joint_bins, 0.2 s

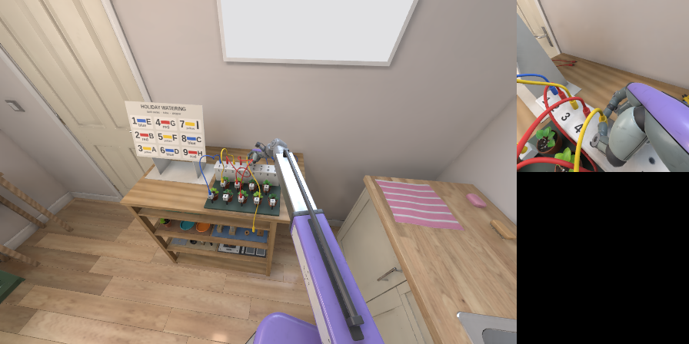R joints -25 90 288 41 -63 1, 747 501 1041, -44 52 -74, 85 51 -14, 0, tips 18 38 103, 19 60 104, 7 33 70, -8 28 63, -17 31 55. Torso joints 700. Base. Head 18 43. Camera 35 198 1686, 70 23 -68, 31 -95 0

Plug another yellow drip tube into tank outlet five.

128 128 128 128 128 128 0 128 131 126 129 125 126 128 128 128 128 128 128 128 128 128 128 128 128 128 128 128
